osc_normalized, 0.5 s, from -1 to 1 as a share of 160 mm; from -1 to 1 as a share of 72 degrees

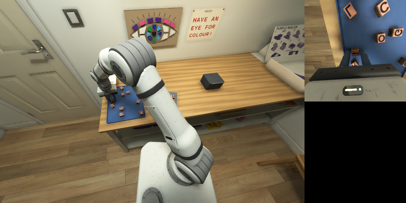R 436 447 30, 0 0 -100, 28 -96 0, 32. Camera -3 153 620, 59 2 -80, 3 -100 0

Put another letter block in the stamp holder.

[0.001, 0.001, 0.002, 0.000, 0.000, 0.000, 1.00]
